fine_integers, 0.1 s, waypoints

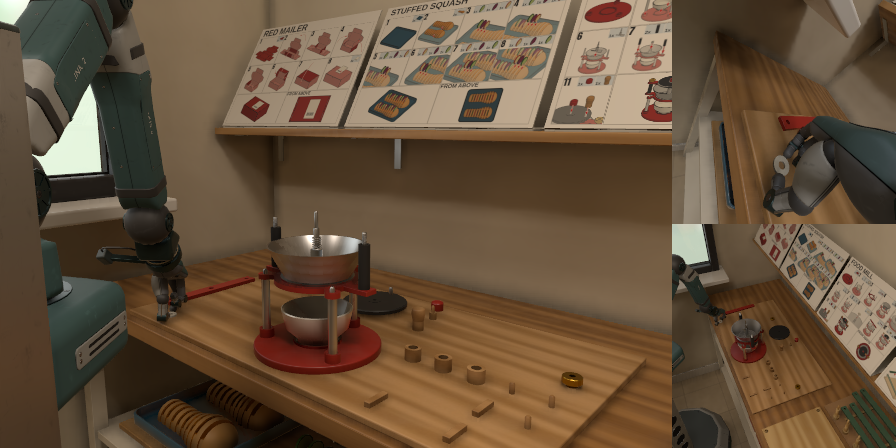R 556 -1 8, 0 0 -100, 100 -3 0, 16, tips 17 24 106, 18 65 107, 6 43 74. Base. Camera -472 -366 382, 98 4 -18, 4 -100 0
55617,-146,810,-22577,-21832,16,1553,1670,2357,10616,1768,6484,10723,610,4335,7418,0,0,0

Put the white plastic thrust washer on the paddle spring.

55619,-146,808,-22564,-21835,5,1439,1613,2220,10616,1783,5855,10733,585,4330,7419,-2,0,4
